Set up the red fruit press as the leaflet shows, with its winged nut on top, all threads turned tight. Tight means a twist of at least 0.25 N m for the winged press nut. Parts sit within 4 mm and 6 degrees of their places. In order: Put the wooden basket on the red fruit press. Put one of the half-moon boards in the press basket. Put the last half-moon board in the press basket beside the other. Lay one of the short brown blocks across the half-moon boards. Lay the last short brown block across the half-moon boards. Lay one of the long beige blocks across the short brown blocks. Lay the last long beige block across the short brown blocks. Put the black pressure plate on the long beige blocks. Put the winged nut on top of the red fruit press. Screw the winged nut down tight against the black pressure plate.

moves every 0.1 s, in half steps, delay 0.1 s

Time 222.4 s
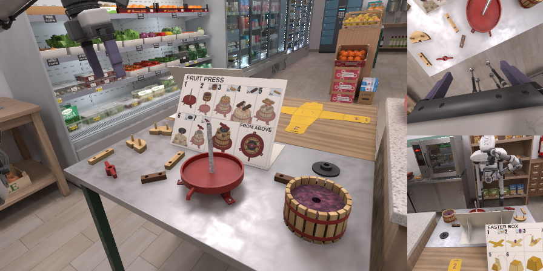C526 R442525381515599500569489429110e352509382

hold
R521508500507502496500
R554520498518506490500
R581536495524510485500
R594550495525510483500e541504528
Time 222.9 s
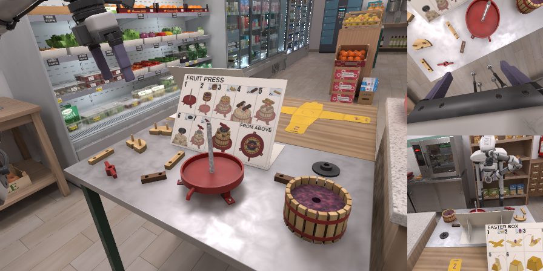C526 R449528381520598507567492426110e354509383

R598560494524510482500e556524546
R600562492524510482500e572544562
R600562492525510480500e576544556
R600560492524510479500e567524537
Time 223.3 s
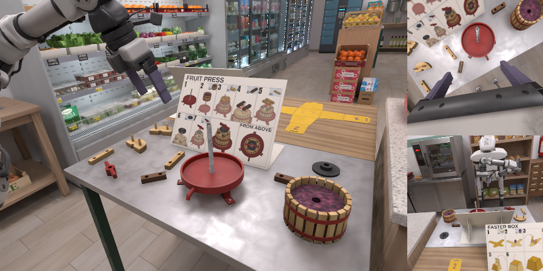C526 R469540379532592521561497421110e366513392

R576544492518508484500e547506520
R536520495
hold
R500500500
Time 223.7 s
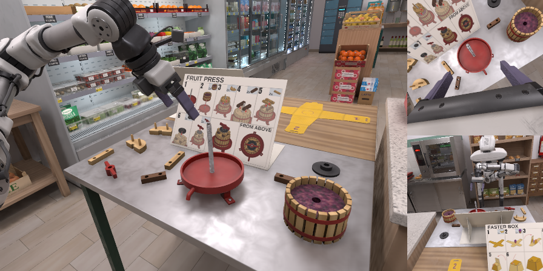C526 R481547378540587529558500418110e376515397

R500500500500500500494
R525508492500502500500e526504509
R558516478500506500489e573520526
R590532466500510500500e606516527
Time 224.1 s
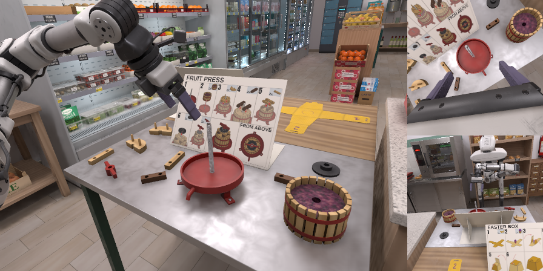C526 R484548377541587528557500418099e378515398

R603546460500510500495e614508517
R605554459500510500500
R605556456499510498495
R606558457500510497500
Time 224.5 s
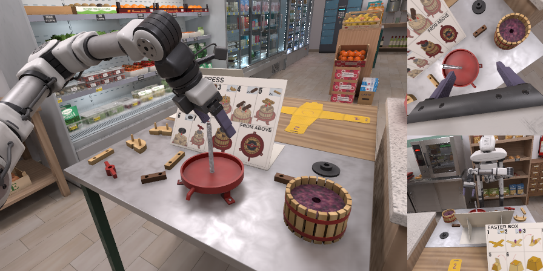C526 R505558368542587525551500414089e400518401

R606558457502510499494
R606558457500510500500
R606558457499510498495
R608558459499510498500
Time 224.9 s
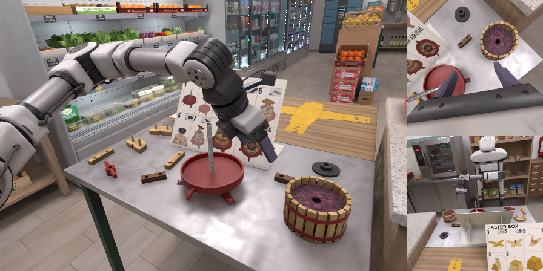C526 R527570359544587522545500411078e423520399

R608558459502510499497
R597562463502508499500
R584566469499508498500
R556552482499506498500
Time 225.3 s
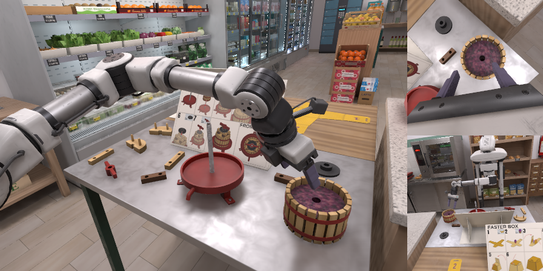C526 R547582351545587520539501408075e444527392

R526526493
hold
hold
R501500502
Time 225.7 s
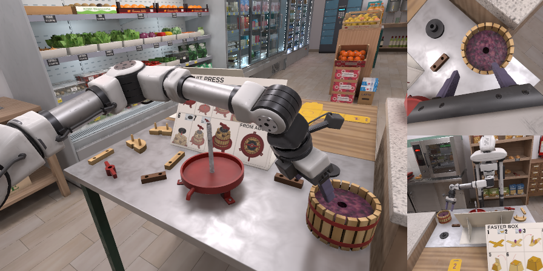C526 R553587349546587519537500407075e450532389

hold
R509500498
R538504488500502500500
R565510477
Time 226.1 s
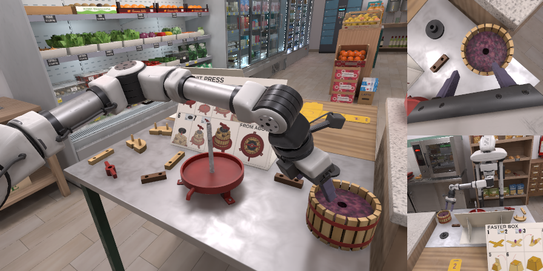C526 R554587349547587518537500407075e450532389

R569522479
R556528488
R536532498
R520530501500500500535
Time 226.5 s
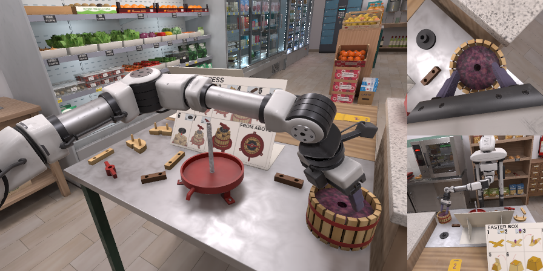C526 R567592345546587518537500407075e460536382

R508520503
hold
R500502500
hold
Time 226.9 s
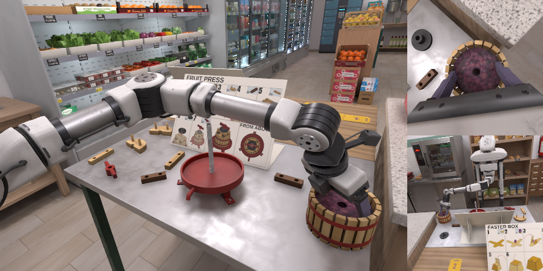C526 R568595346546587518536500407093e462538380

hold
hold
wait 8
R494474505
R485446510500498500500
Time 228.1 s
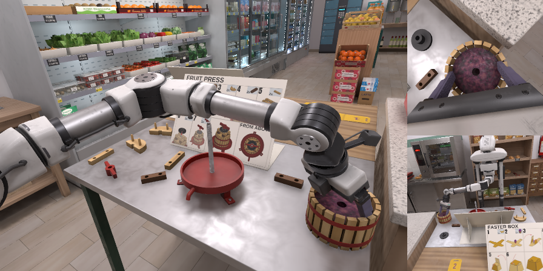C526 R568595346546587518536500407097e462538380

R469418522502496499500
R451410532502494499500
R441412539502492499500
R438414541499492498500
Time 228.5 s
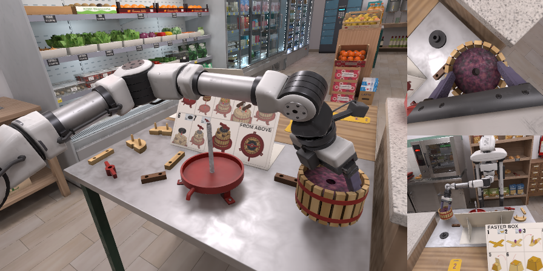C526 R561581351545587520539500408097e457531384

R436418543499492498500
R432422546502492499500
R427428548502492499500
R424432550500492500500e427476529
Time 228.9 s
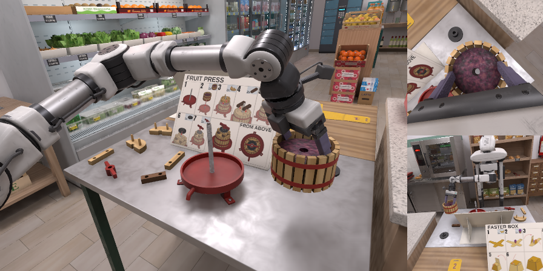C526 R547565360544587522545500410097e444522390

R421436553500492500500e431504534
R421440553502492499500e430510532
R420444554502492499500
R419442553500492500500
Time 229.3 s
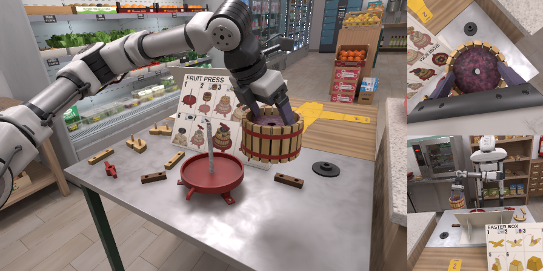C526 R532553371543587525549500413097e429521397

R419442553500490500500
R420442554500492500500
R420442554502492499500
R420442554502492499500
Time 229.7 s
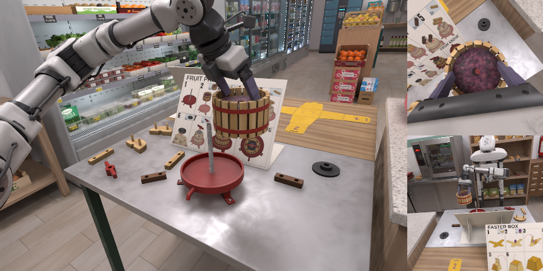C526 R515542382541587527554500416097e413518400

R419450553502490499500
R424464550500490500500e430504502
R448504535500492500500e450520507
R476540515499494498500
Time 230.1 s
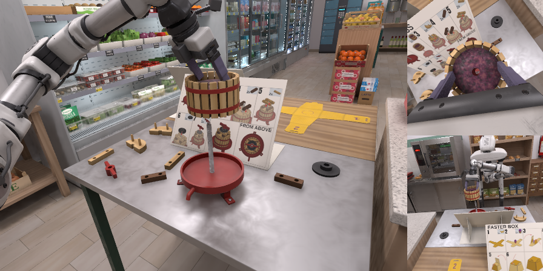C526 R500534393539587530560500420097e397516401

R494540502
R499514498
hold
hold
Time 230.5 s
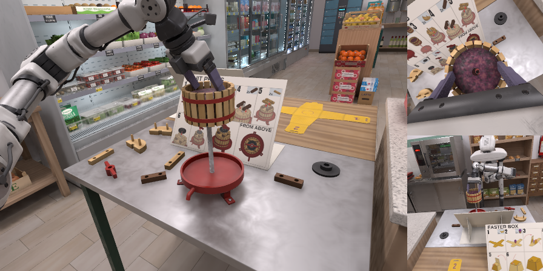C526 R498541394539587530561500421097e393521402

hold
R500496500
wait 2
R496502501
R491510502
R493516501
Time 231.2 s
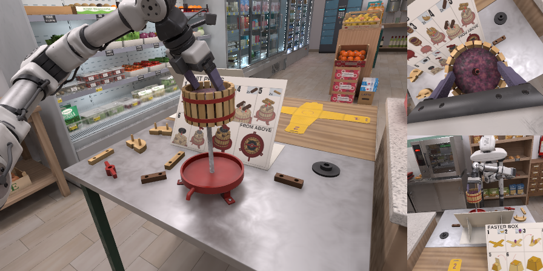C526 R498541394539587530561500421097e393521402

R497518500
R500518500
R499524498
R499540498
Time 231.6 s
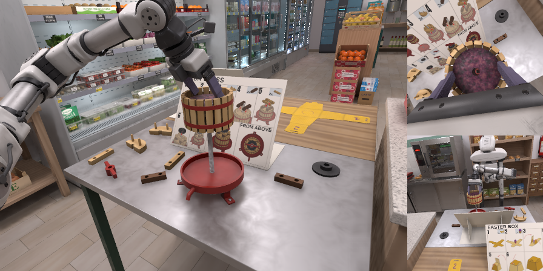C526 R498546394539587530561500421097e392523403

R499558498
R499578498
R499590498
R499594498
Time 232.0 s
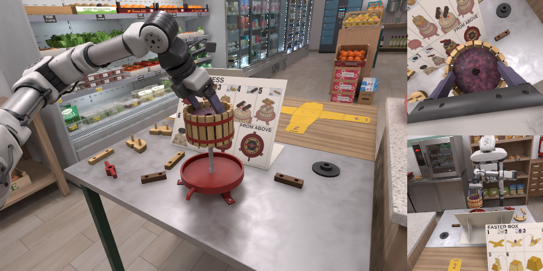C526 R498558394539587530561500421097e390528404

R499590498
R497578497
R497562497
R499534498
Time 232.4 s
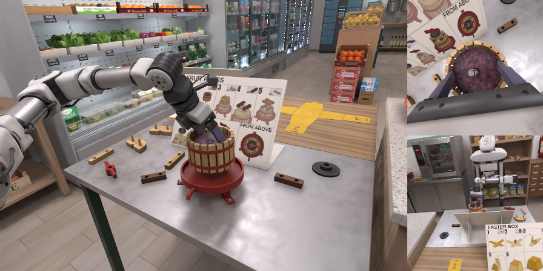C526 R498577394539587530561500421097e389537406

hold
hold
hold
hold
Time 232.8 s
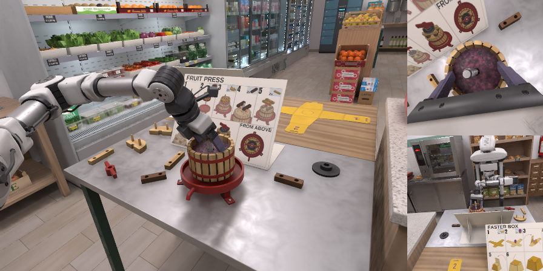C526 R498582394539587530561500421097e389540406

hold
hold
R499496498
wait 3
R497504500
R498512501
R498516501
R500514500
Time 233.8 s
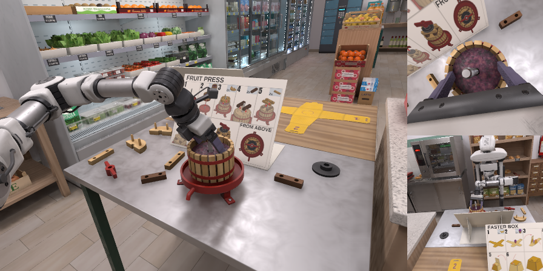C526 R497584394539587530561500421097e389540406

R499508498
hold
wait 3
R499500498500500500483
hold
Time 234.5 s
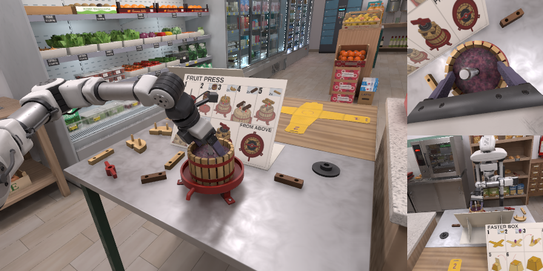C526 R497586394539587530561500421097e389541406

hold
hold
hold
hold
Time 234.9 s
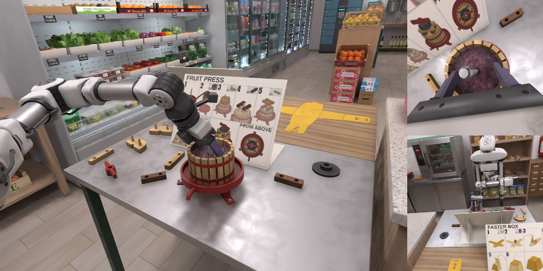C526 R497586394539587530561500421080e389541406

R496476498
R490446495500496500494
R490412498500480500500
R490392504500462500493e527434492
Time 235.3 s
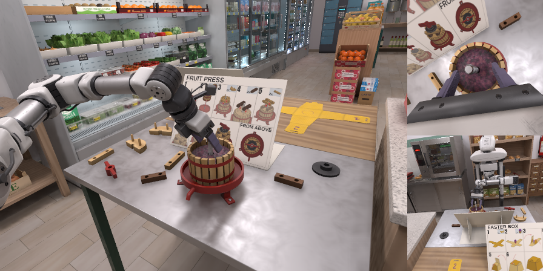C526 R496579394538587531563500422074e388539406

R477394520500448500500
R458412540500442500494
R432456562501442502500
R414498575500446503494
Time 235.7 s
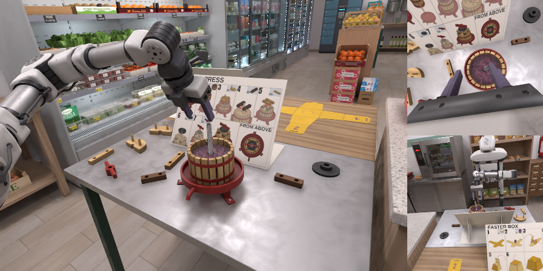C526 R490559399525587543587499450061e391525404

R405528583498450501500
R405534583500454500494
R405534580500454500500
R405532580500454500495
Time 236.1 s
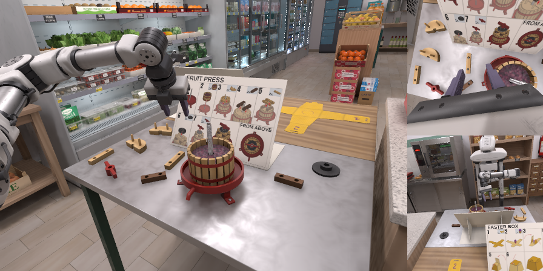C526 R471564416508587548599500483049e378525401

R405534580500454500500e446520486
R405534580500454500494e454520487
R407534579500454500500e460518487
R407532579500454500495e466504485
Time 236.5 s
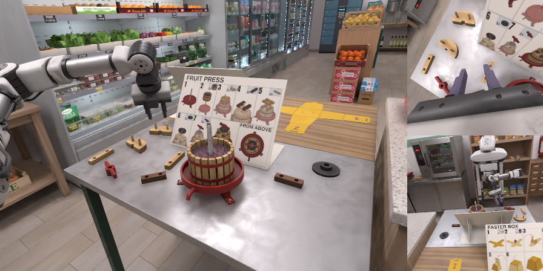C526 R452571433492588548599500516038e367529399

R407536576498452501500e470502487
R412542572500452500500
R433558554501456502500
R454572535501460502500
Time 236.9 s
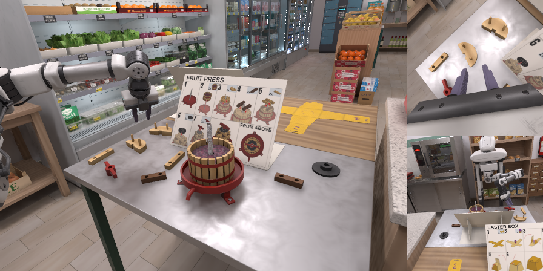C526 R433579449477588542587500548033e360531396

R476582518500464500500
R487580509500468500500
R496552501500480500500
hold
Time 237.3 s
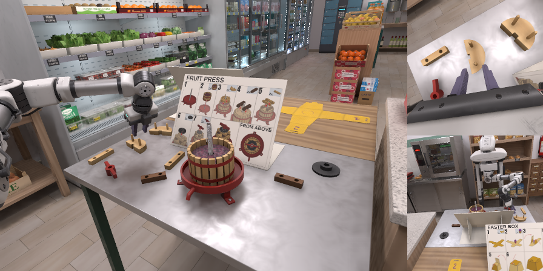C526 R428595452467588535573500568033e362538399

hold
hold
R495516507
R492530512
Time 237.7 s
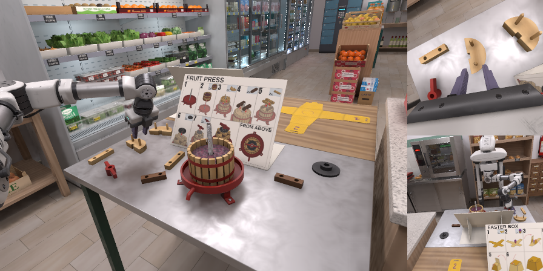C526 R428596452467588535572500569033e363539399

R488538513
R491534511
R491530508
R494524505500500500467
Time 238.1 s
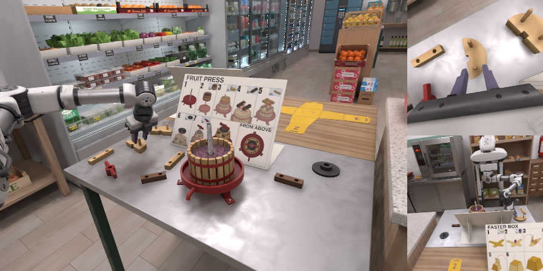C526 R426603455467588535572500569033e362543399

R495514504
R497508503
hold
hold
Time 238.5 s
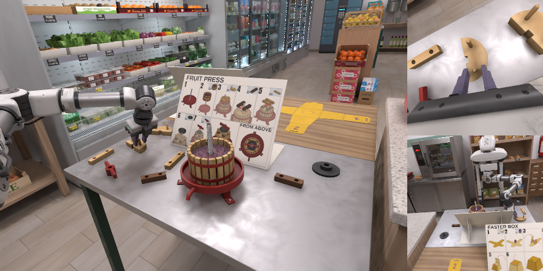C526 R425606456467588535572500569021e362544399

hold
hold
hold
R503468500500506500500
R501436502500516500500
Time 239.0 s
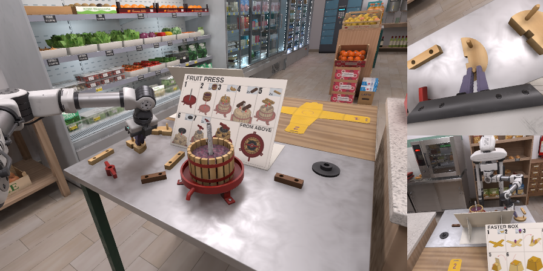C526 R425606456467588535572500569009e362544399

R503404503500536500500
R506392500500554500500
R507396486500566500500
R506414468500568500500
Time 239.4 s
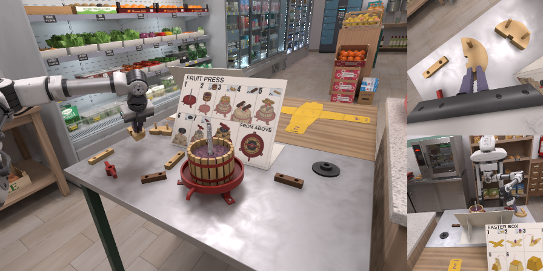C526 R426589456476588541586500551009e357535395

R507440438500568500500
R507460414500568500500
R507478396500568500500
R506486386500568500500e428528438
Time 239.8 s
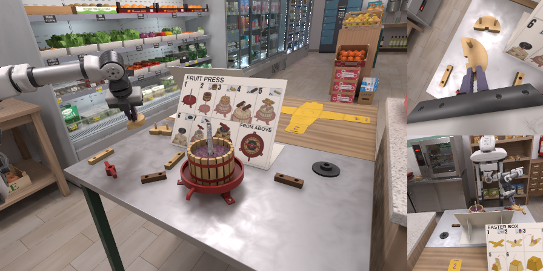C526 R427575444498588548600500504009e343530385

R508490379500568500500
R509492380497568500500
R519492388497568500500
R530490397497568500500
